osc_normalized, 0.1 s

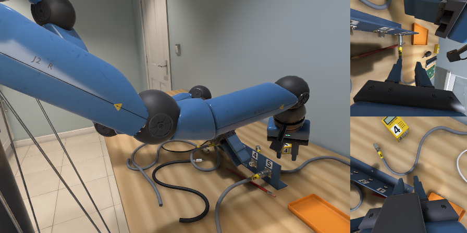R 725 26 935, 27 31 -91, 82 -57 5, 27. L 580 6 944, 39 -65 -66, 6 -69 72, 36. Base. Camera 378 -487 1262, 5 94 -34, 100 -7 -5

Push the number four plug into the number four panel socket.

[0.000, 0.002, -0.001, 0.000, 0.000, 0.000, 0.42, 0.000, 0.000, 0.000, 0.000, 0.000, 0.000, 0.24, 0.007, -0.046, 0.053]
